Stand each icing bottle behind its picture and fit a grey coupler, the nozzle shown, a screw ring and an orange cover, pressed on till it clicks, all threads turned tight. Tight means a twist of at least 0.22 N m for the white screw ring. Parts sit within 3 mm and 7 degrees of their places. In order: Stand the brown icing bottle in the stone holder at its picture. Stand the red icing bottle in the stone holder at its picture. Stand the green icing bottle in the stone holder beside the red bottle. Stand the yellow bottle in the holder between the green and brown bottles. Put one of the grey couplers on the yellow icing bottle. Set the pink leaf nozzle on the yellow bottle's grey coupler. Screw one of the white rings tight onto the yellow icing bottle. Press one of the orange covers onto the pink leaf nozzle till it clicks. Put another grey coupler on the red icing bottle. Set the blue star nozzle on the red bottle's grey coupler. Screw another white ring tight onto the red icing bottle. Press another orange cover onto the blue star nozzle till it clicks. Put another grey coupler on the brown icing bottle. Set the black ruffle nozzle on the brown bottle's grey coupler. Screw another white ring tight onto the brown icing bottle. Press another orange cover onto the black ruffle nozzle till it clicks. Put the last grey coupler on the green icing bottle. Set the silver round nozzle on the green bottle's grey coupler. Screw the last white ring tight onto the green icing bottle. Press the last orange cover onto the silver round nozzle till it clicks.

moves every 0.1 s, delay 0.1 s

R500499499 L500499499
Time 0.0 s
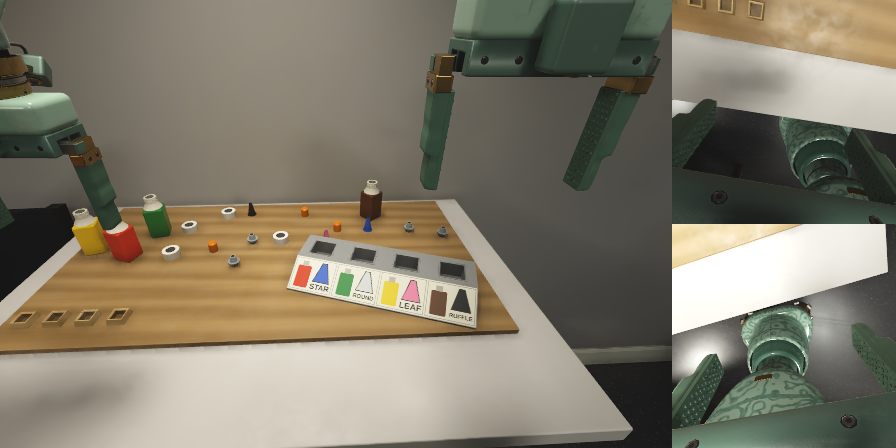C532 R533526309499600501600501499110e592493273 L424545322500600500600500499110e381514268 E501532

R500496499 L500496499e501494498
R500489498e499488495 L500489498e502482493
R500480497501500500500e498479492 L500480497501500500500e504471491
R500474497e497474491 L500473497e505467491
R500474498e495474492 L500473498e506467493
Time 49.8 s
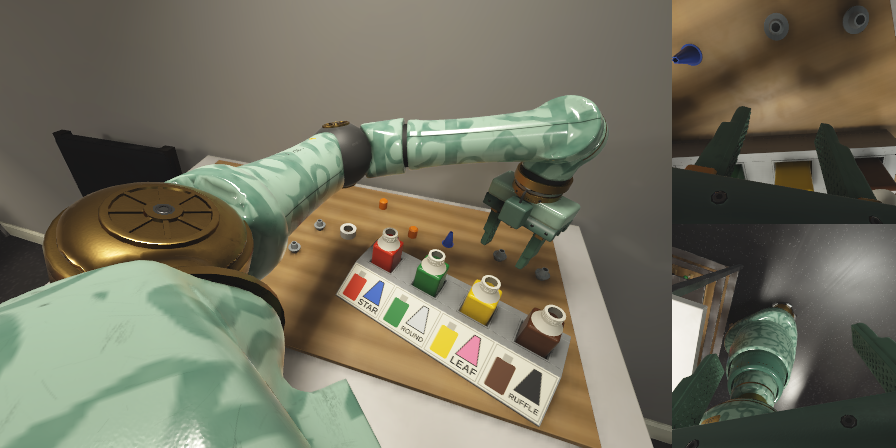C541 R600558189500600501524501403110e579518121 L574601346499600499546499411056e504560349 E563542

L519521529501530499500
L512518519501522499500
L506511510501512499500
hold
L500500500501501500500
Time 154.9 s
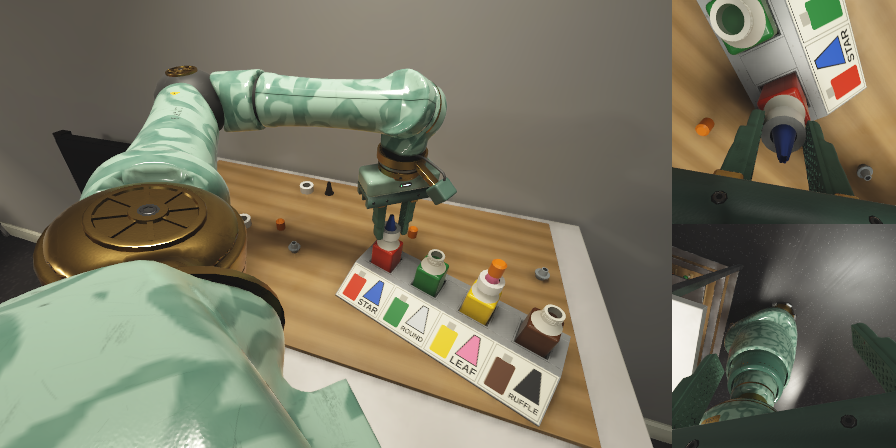C541 R600558189500600501524501403110e579518121 L523593348501600500400501494034e450541357 E563542

L498500500500556502500e501498501
L498500501500556501500
L498500501500555501500
L499500501500555501500
L499500501501556501500
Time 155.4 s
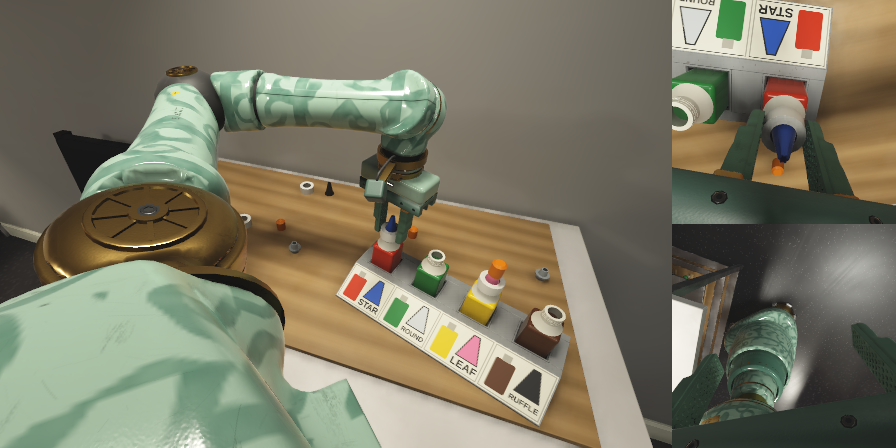C541 R600558189500600501524501403110e579518121 L523594348501600499444501583034e450541357 E563542

L499500501501556501500
L499500501501556501500
L499500501500555500500
L499500500500552500500
L500500500501533500500
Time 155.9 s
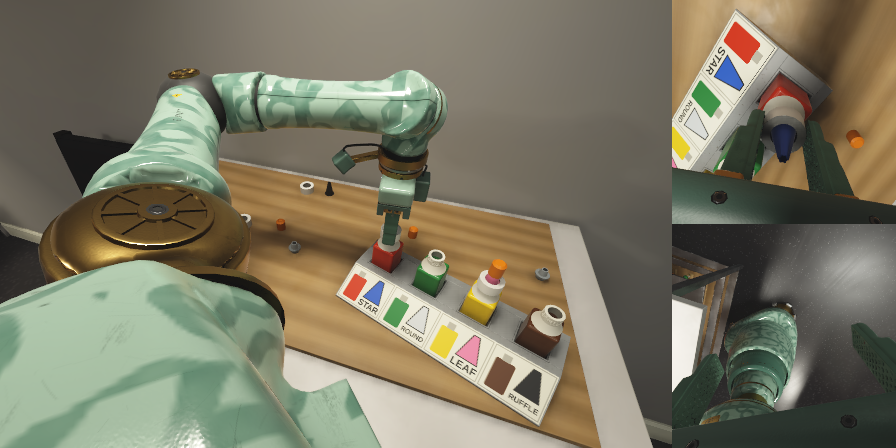C541 R600558189500600501524501403110e579518121 L523594348500600499542500591034e450542357 E563542

hold
hold
hold
L499500500500500500510
hold
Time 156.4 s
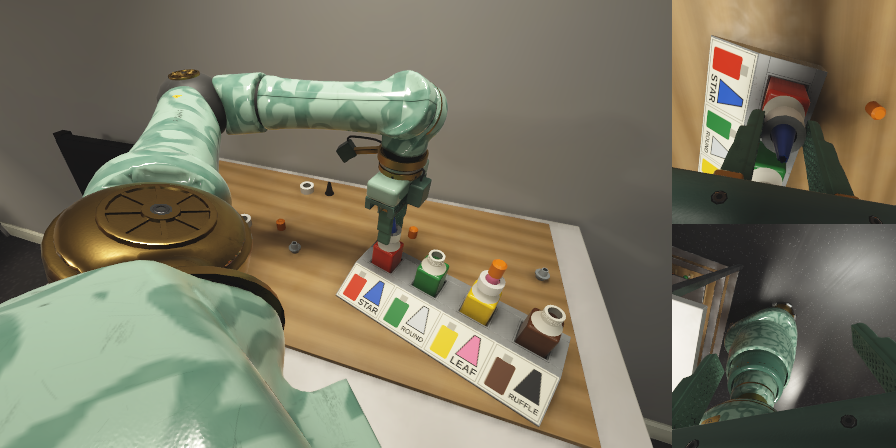C541 R600558189500600501524501403110e579518121 L523594348500600500559500581042e450542357 E563542

hold
hold
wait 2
L500499500500477500500
L500499500500454500500
L500500500501445500500
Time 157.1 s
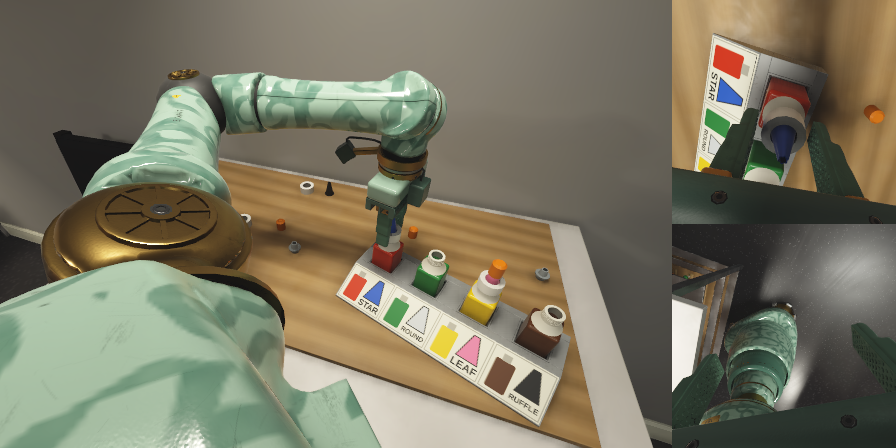C541 R600558189500600501524501403110e579518121 L523594348500600500539500592044e450542357 E563542

L500500499501444500500
L499500499500444500500
L499500500500445500500e500496501
L500499500501445500500
L500499500501445500500
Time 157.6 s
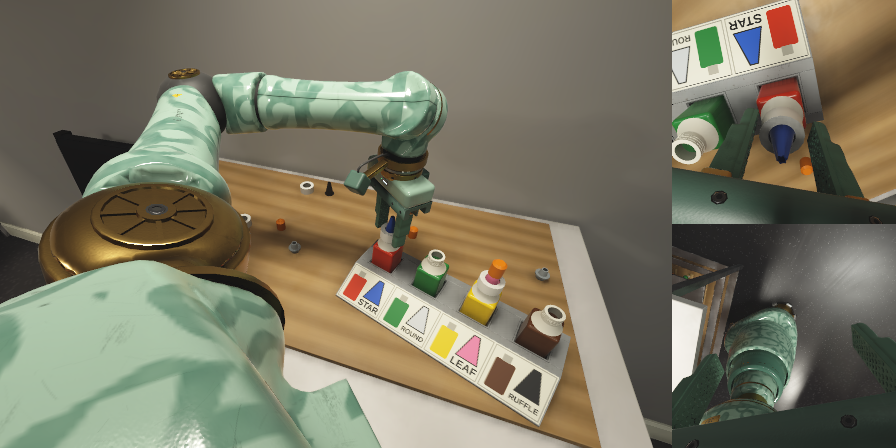C541 R600558189500600501524501403110e579518121 L523594348500600500441500580044e451541357 E563542

L499500500500444500500
L499500500500444499500
L500500500501444499500
L500500500501444500500
L500499500500445500500
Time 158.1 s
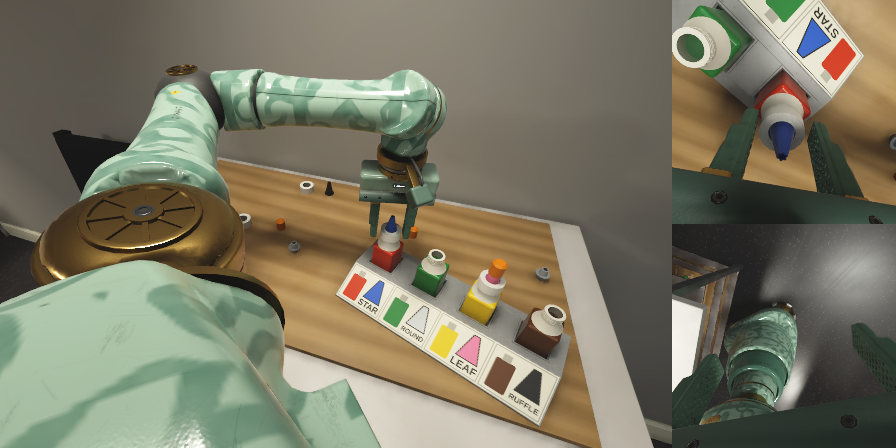C541 R600558189500600501524501403110e579518121 L523594348500600500401500489044e450541357 E563542

L500499500500445500500
L499500499500444500500
L499500499500444500500
L500499500500445500500
L500499500501445500500
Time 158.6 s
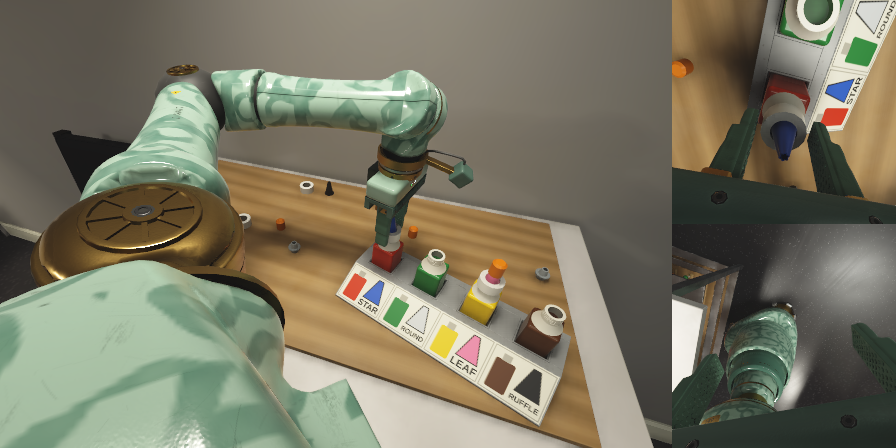C541 R600558189500600501524501403110e579518121 L522594348500600500458500409044e450541357 E563542

L500500500501444500500
L500500500500444500500e500496501
L500500500500445499500
L500499500501445499500
L499500499500445500500
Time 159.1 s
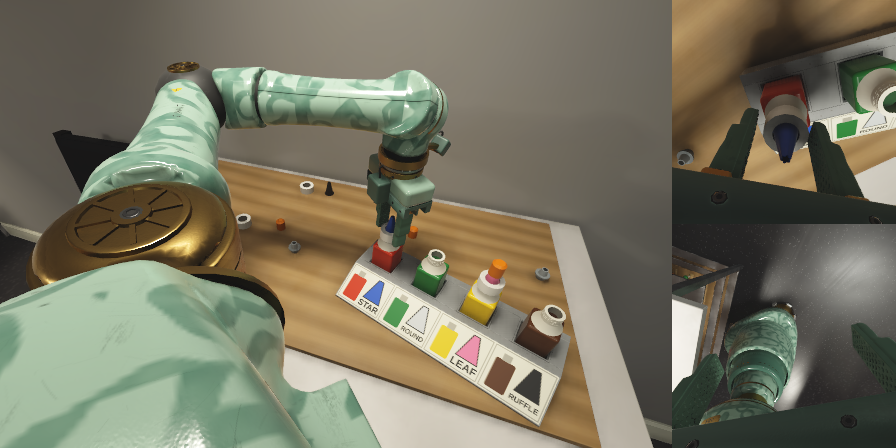C541 R600558189500600501524501403110e579518121 L523594348500600500557500418044e450540357 E563542

L500499499500444500500
L500499500500444500500
L499499500500445500500
L499500500501444500500
L500500500501448500500
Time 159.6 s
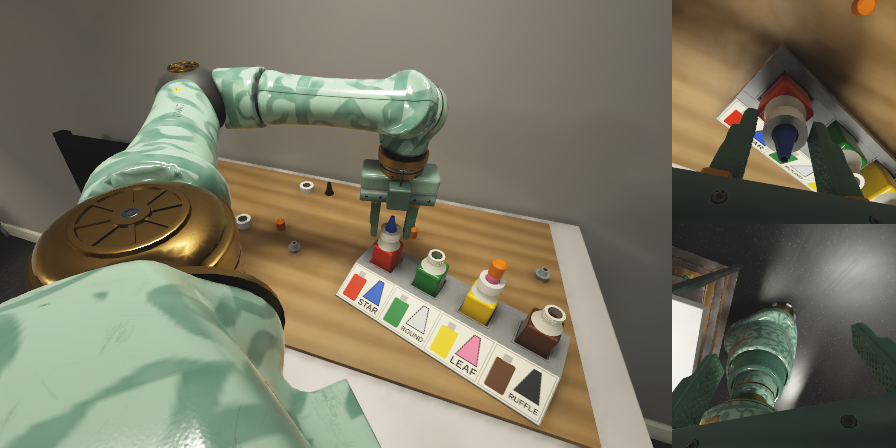C541 R600558189500600501524501403110e579518121 L522594348500600500600500508044e451540357 E563542

L500500499500468499500
L500499499500489499500
hold
hold
L500500500500500500483
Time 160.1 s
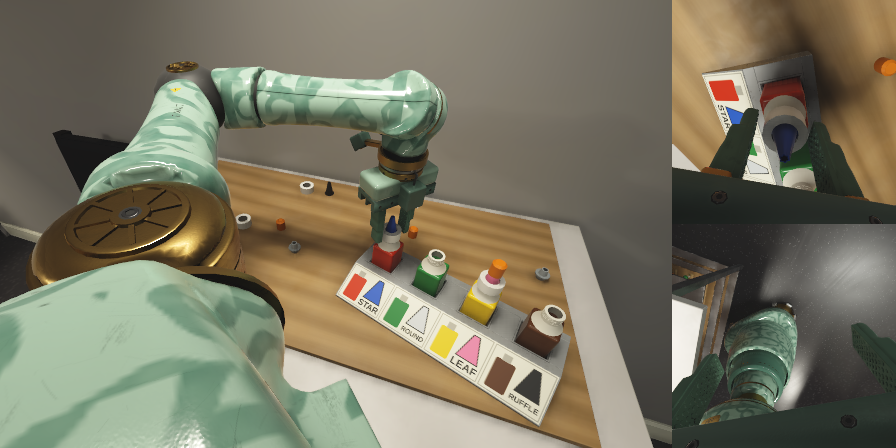C541 R600558189500600501524501403110e579518121 L523594348500600500589500545044e450540357 E563542

hold
hold
L499500500
hold
L499500500500500500492
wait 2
L499500500500523501500
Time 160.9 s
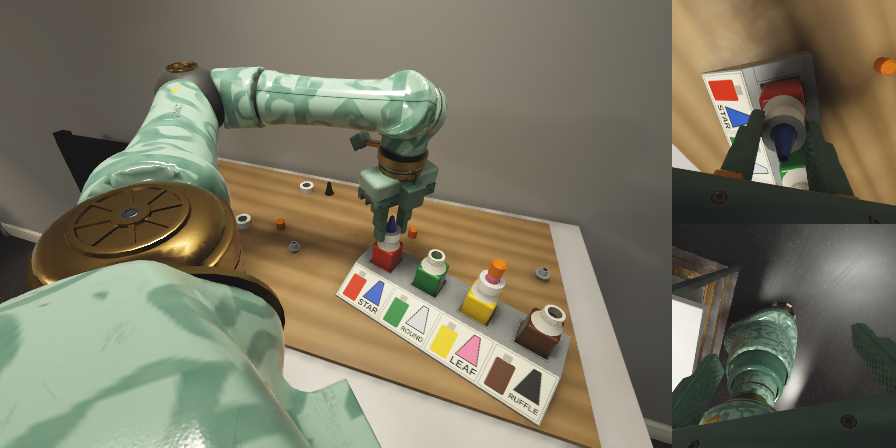C541 R600558189500600501524501403110e579518121 L523594348500600500589500546034e450540357 E563542

L499500500500546501500
L499500500500555500500
L499500500500556500500
L499500500500555501500
L499500500500555501500
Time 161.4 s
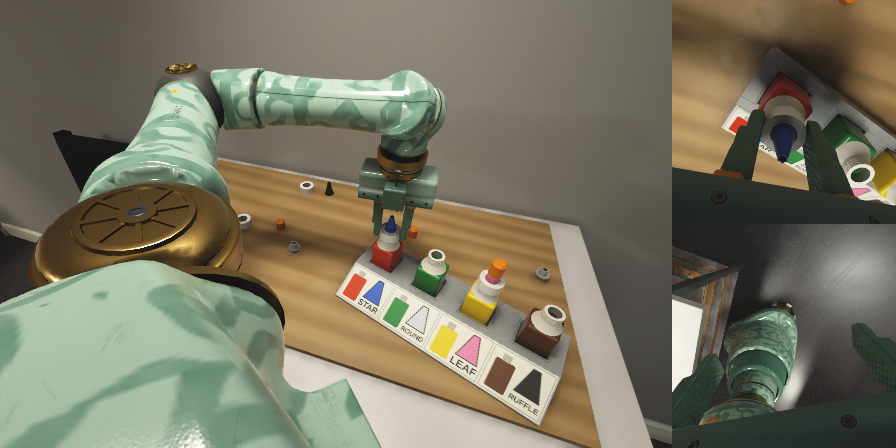C541 R600558189500600501524501403110e579518121 L523594348501600500589499454034e450540357 E563542

L499500500499555501500
L498500500500556501500e501497501
L498500500500556501500
L498500500500556501500
L499500500500556502500
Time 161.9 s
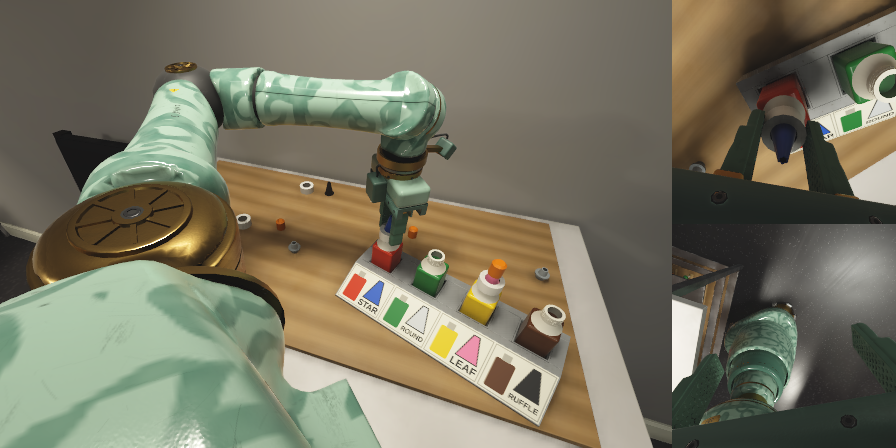C541 R600558189500600501524501403110e579518121 L523594348501600500505500400034e450540357 E563542

L499500500500555501500
L499500500500555501500
L498500500500556501500
L499500500500556501500
L499500500500556501500
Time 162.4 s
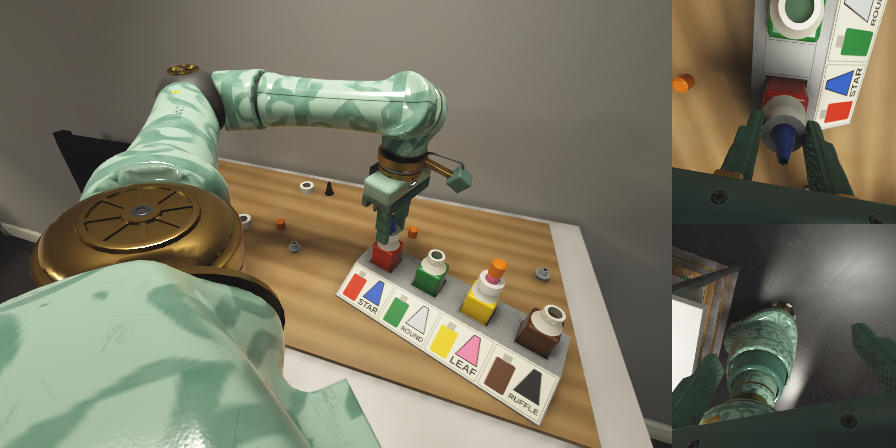C541 R600558189500600501524501403110e579518121 L523594348500600500417500444034e450541357 E563542

L499500500500556501500
L499500500500555501500
L498500500500555501500
L498500500500556501500
L498500500500556501500
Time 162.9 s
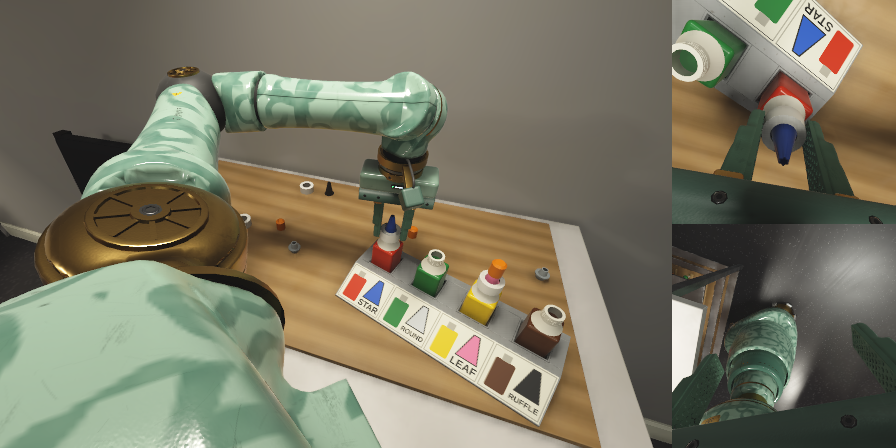C541 R600558189500600501524501403110e579518121 L523594348501600500410501544034e450541357 E563542

L499500500500556501500
L499500501500555501500
L499500501500555502500e502499501
L498500501500556501500
L499500501501556501500
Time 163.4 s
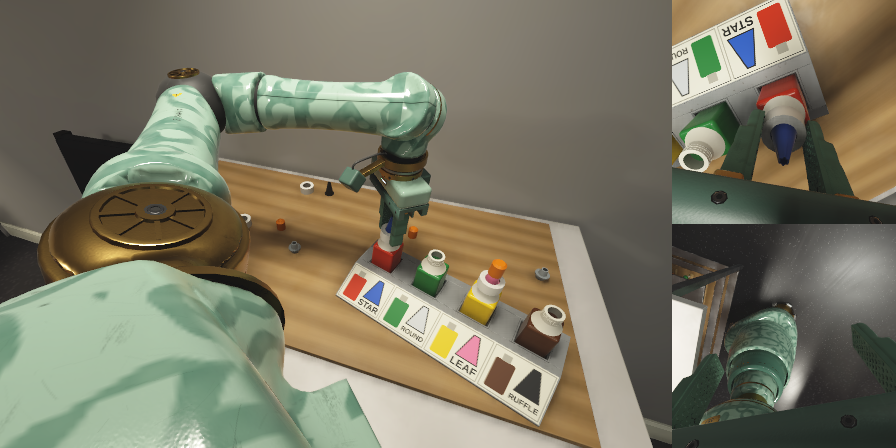C541 R600559189500600501524501403110e579518121 L523595348501600499492501600034e450541357 E563542

L499500500501555501500
L499500500501551501500
L499500501500532501500
L499500501500513501500
hold
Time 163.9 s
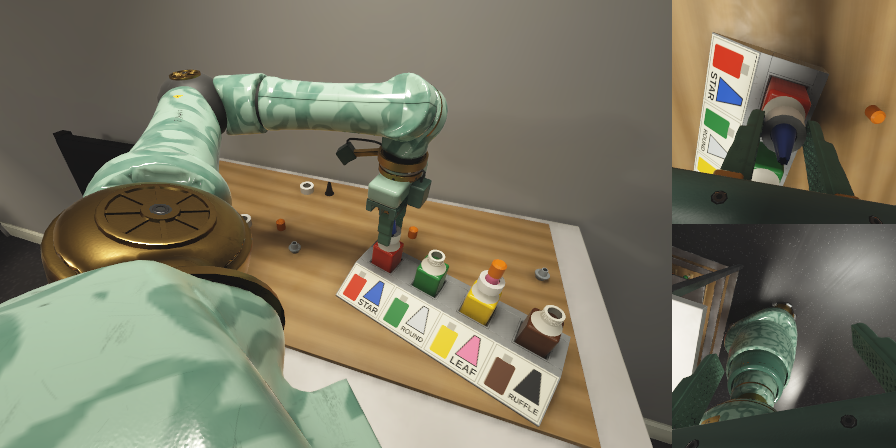C541 R600559189500600501524501403110e579518121 L523595348500600500557500582034e451542357 E563542

hold
L499500500500501500515
hold
hold
hold
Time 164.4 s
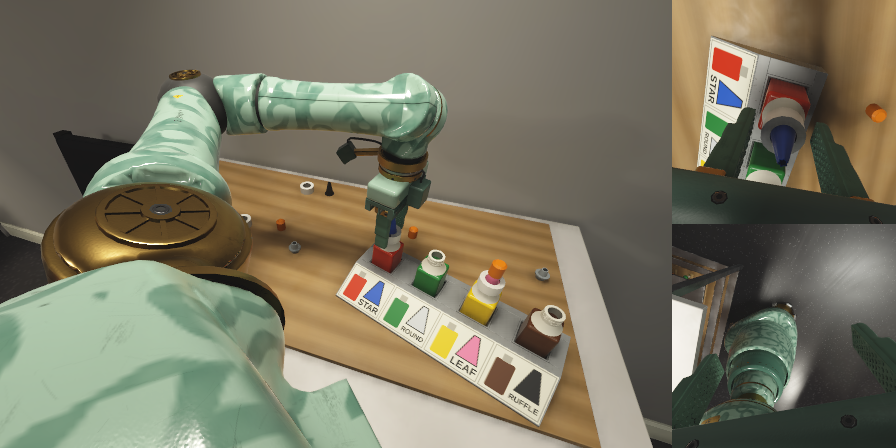C541 R600559189500600501524501403110e579518121 L523595348500600500559500581049e450542357 E563542

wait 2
L500488500
L498478501500498500500
L487476508500491500500
L473480516500481500500
L463488522500471500500
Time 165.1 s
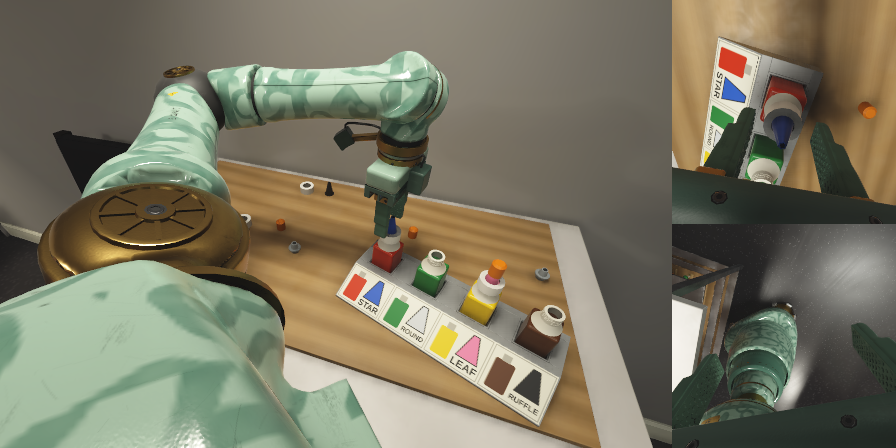C541 R600559189500600501524501403110e579518121 L519587351500600500551500586049e444539356 E563542

L458497525500464500500e460492484
L457502526501460500500e460494480
L457503526501460500500e464495479
L457504526500460501500e470495480
L457505526500460500500
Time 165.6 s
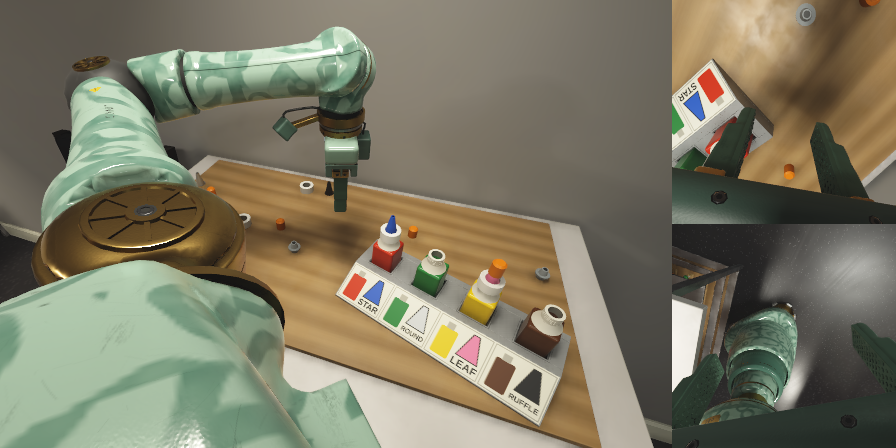C541 R600558189500600501524501403110e579518121 L497585364500600500484500599049e425535345 E563542

L457506526501460500500
L457506525500460501500
L458507525500461501500e483495484
L458507526501461500500e486497486
L458508526501461500500e489496488
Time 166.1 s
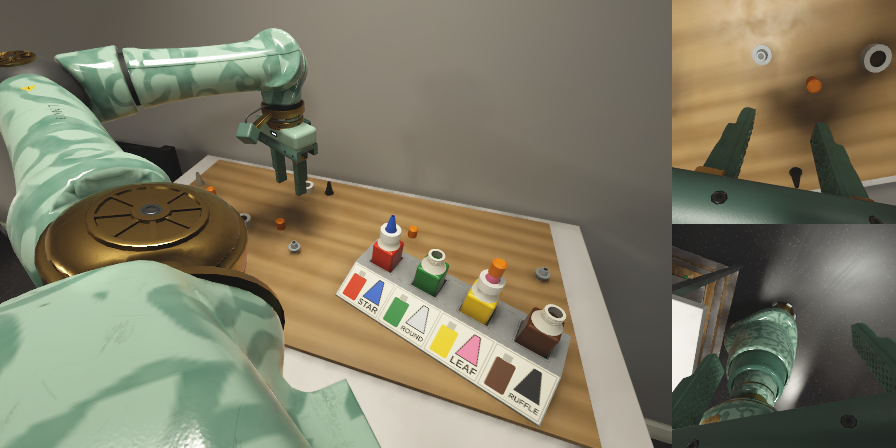C541 R600558189500600501524501403110e579518121 L474589379500600499421501561049e414532335 E563542

L457509526500460501500e492497491
L458509525500460501500
L459509525501460500500
L458510526501460500500
L458512526501461501500
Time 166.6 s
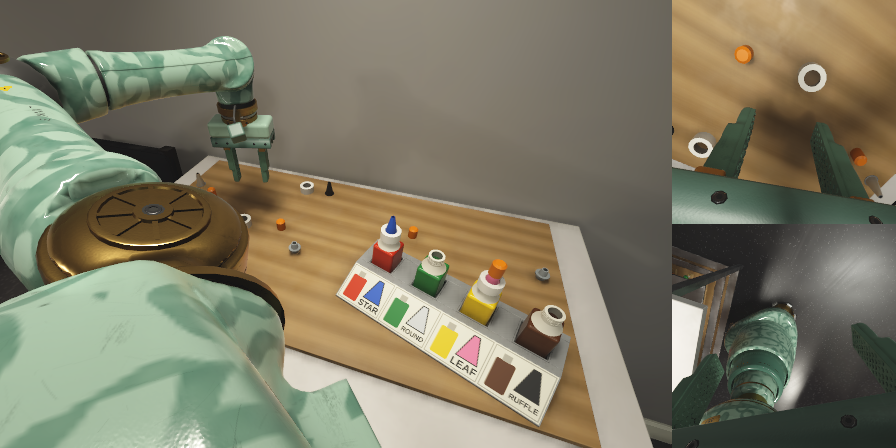C541 R600558189500600501524501403110e579518121 L451595393501600499401500489049e412530333 E563542

L460513525501461501500
L460514525501460501500e507505508
L461517524500460501500
L464519523500462500500
L473520518501468500500
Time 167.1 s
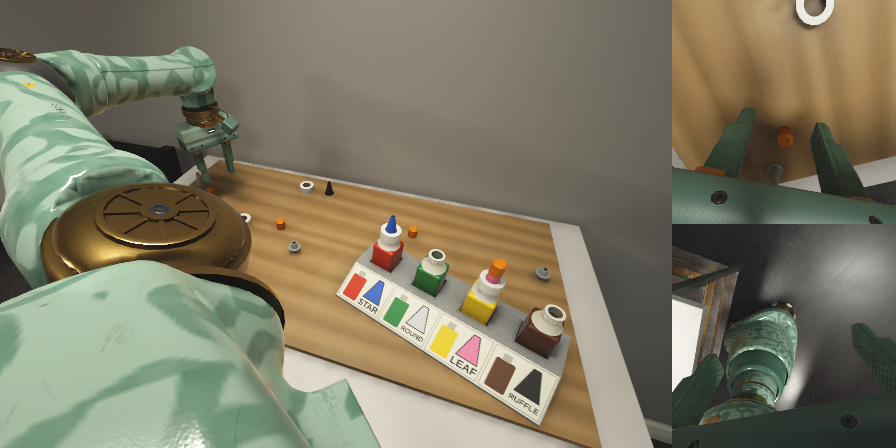C541 R600558189500600501524501403110e579518121 L429602406500600499435499424049e417532338 E563542

L484518511501476501500
L493511505501487501500
hold
hold
hold
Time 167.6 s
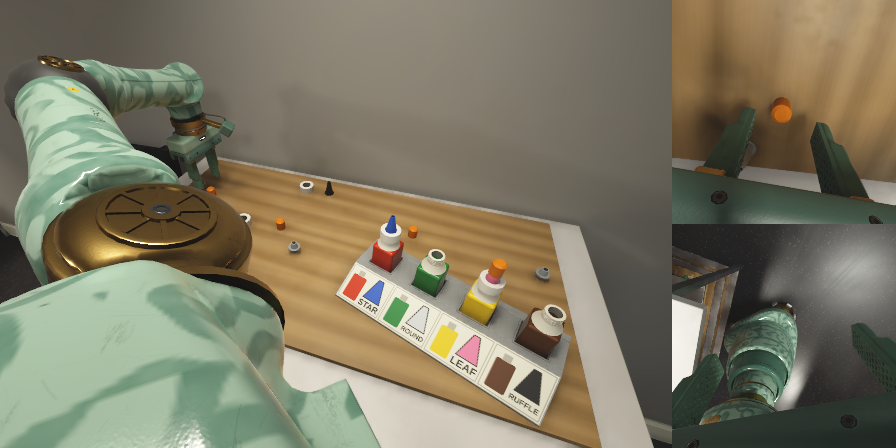C541 R600558189500600501524501403110e579518121 L422609411500600500460500408049e419534341 E563542

hold
hold
L501500500
hold
L501500500
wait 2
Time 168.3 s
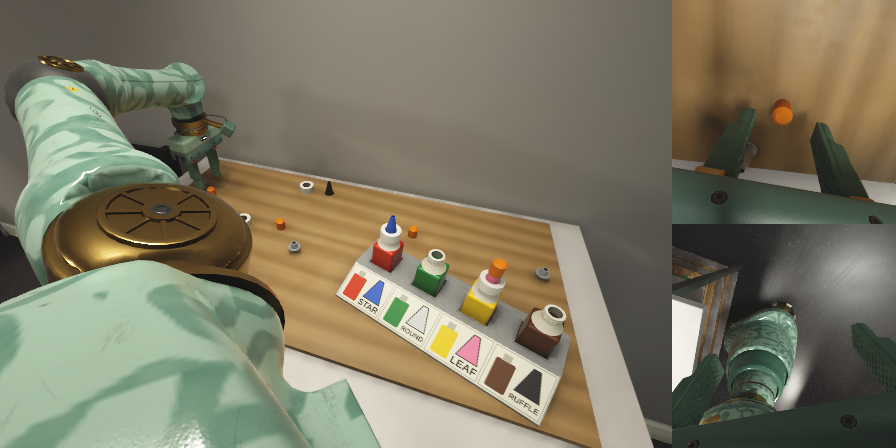C541 R600558189500600501524501403110e579518121 L423609411500600500460500409049e420534341 E563542

hold
L498513501500500500486
L497525502
L497523502
L499514501
L499506499
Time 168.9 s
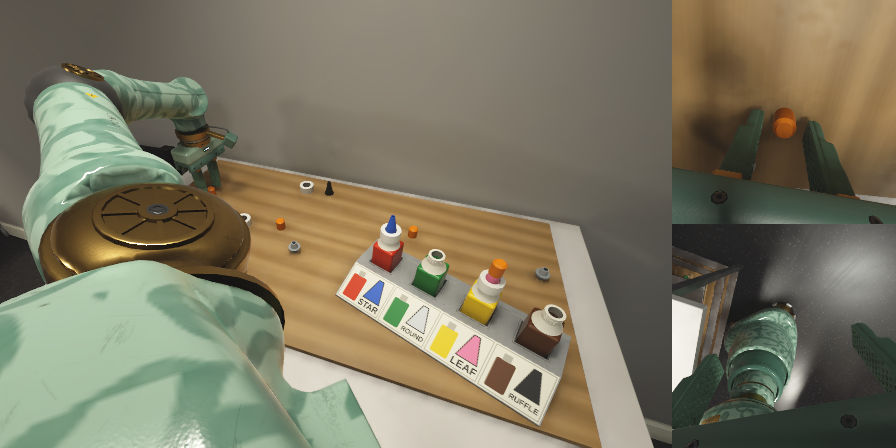C541 R600558189500600501524501403110e579518121 L422617411500600500460500409035e422537343 E563542

hold
hold
L500500500
L500500500500500500465
hold
hold
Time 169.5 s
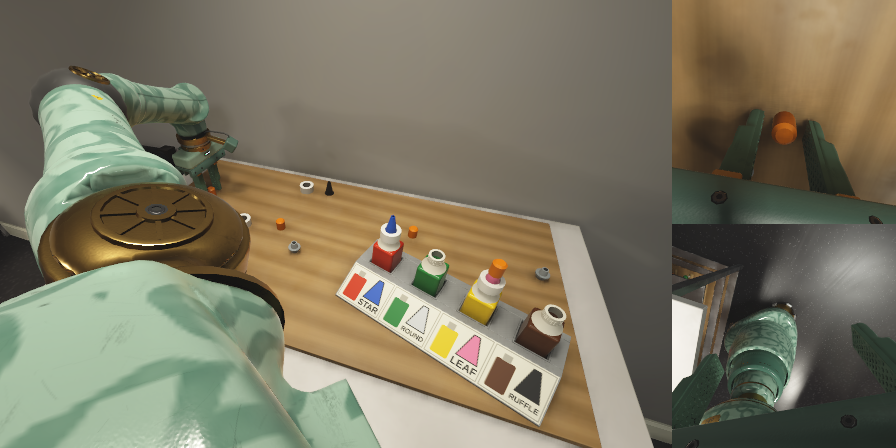C541 R600558189500600501524501403110e579518121 L422618411500600500460500409019e422537343 E563542

hold
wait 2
L504489497
L510478494
L521473486500497500500
L532472479499494500500
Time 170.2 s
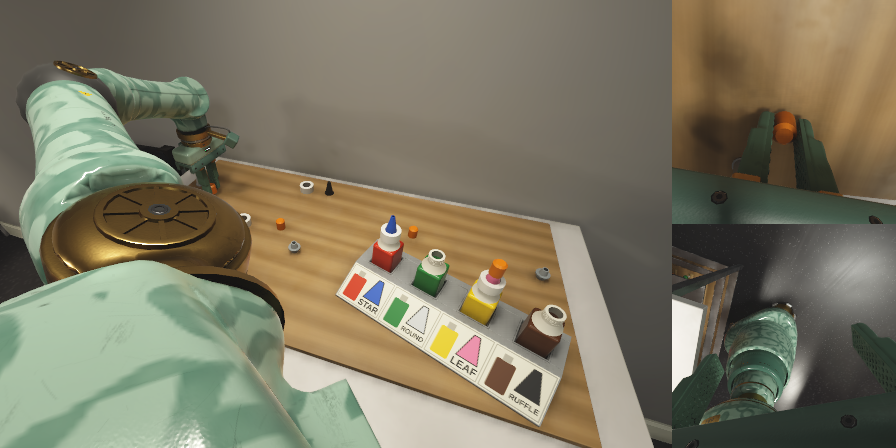C541 R600558189500600501524501403110e579518121 L425612410500600501460500408019e418533340 E563542

L539474476499492500500
L542477474500490499500e490484487
L543479473500488499500e493486490
L543480473499488499500
L544482473499489499500
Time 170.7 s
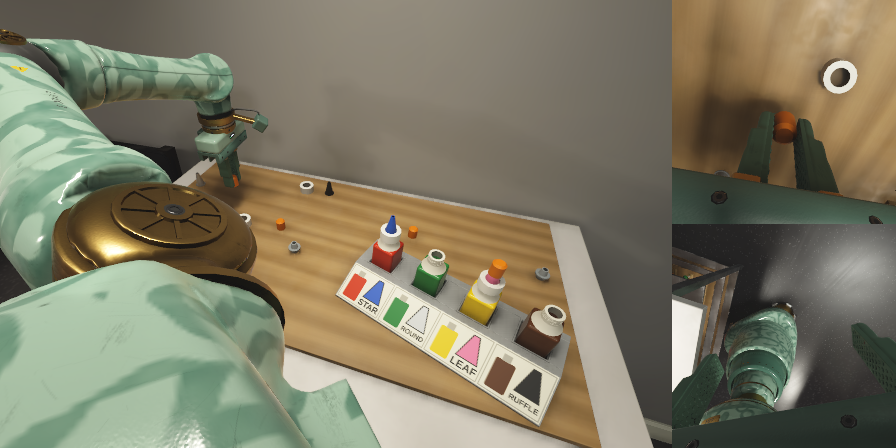C541 R600558189500600501524501403110e579518121 L446599396499600501477501403019e414523334 E563542

L545483472499488500500
L545484472499488500500
L544485472499488499500e507493504
L544485472500489499500e509495507
L545485472500489499500e512496510
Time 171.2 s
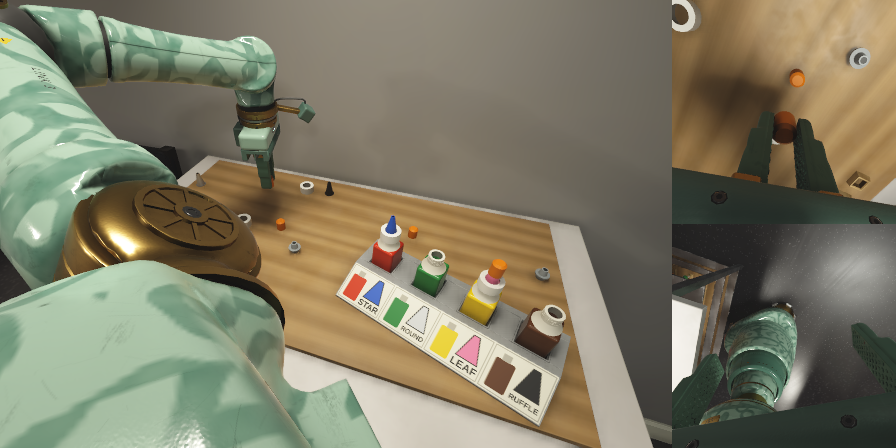C541 R600558189500600501524501403110e579518121 L470590381500600501498501400019e417517335 E563542

L545486472499488499500
L545487472499488500500
L546488472500489500500
L546488472500489499500
L545489473499488499500e525519523
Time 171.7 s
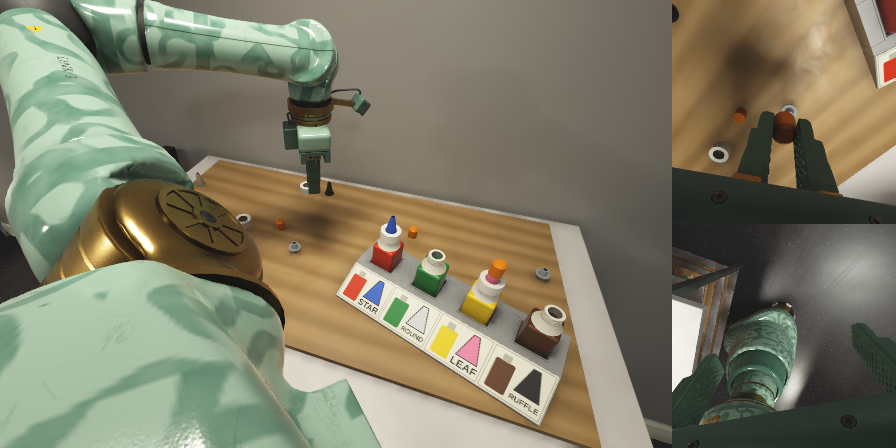C541 R600558189500600501524501403110e579518121 L494583366499600501519501402019e428518344 E563542

L544490473500489499500e532534527
L540493475500490500500e533549527
L533495479499491500500e541571524
L530498482499491499500e544570517
L529500485501493499500
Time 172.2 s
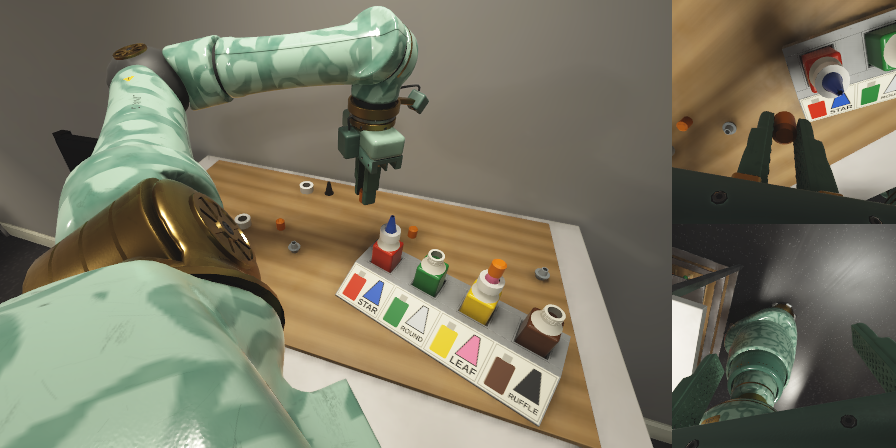C541 R600558189500600501524501403110e579518121 L515579353500600499538499407019e447545356 E563542

L524504486501494500500
L514503491
L504501497
hold
hold
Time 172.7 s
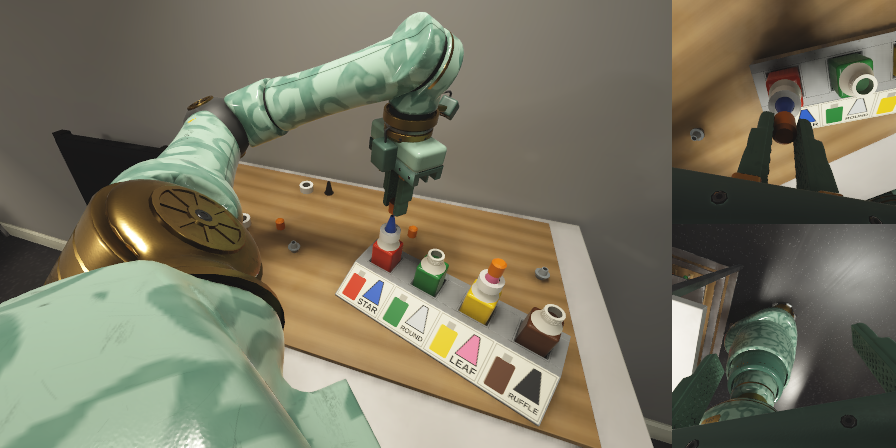C541 R600558189500600501524501403110e579518121 L523579348500600500544500410019e456551358 E563542

hold
hold
hold
L499499499
L499499499
hold
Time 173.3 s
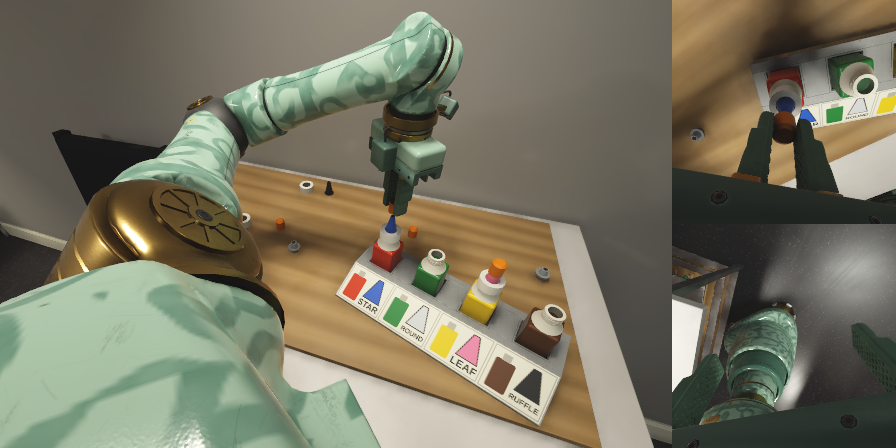C541 R600558189500600501524501403110e579518121 L523579348500600500544500410019e456550357 E563542

hold
L499505499
L499509499e495499499
L499512499e494498499
L500512499e495500499
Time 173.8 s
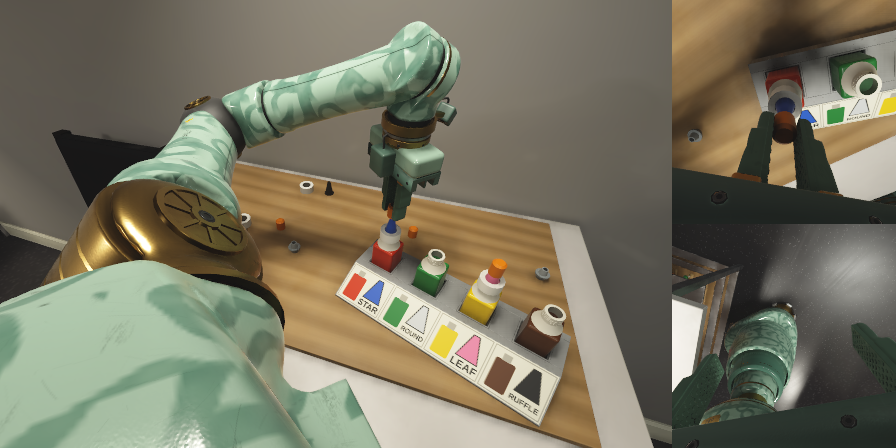C541 R600558189500600501524501403110e579518121 L522583348500600500544500410019e454551357 E563542

L500511500
L500510500
L499509500
L499511500
L500512500
